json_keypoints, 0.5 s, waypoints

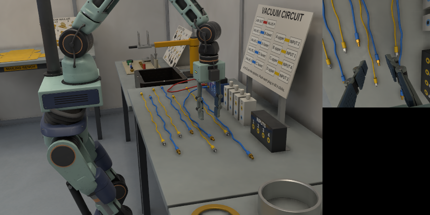R 465 -222 96, -1 1 -100, 99 12 0, 49. Base. Camera 92 -1393 564, 16 93 -34, 98 -19 -5
{"arm": {"points": [465.4, -222.5, 216.4, 430.2, -225.7, 96.6, 499.2, -217.5, 96.3]}, "base": [0.0, 0.0, 0.000]}

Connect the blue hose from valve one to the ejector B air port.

{"arm": {"points": [463.5, -228.6, 209.0, 428.5, -232.4, 89.1, 497.6, -225.1, 88.9]}, "base": [0.2, 0.0, 0.000]}
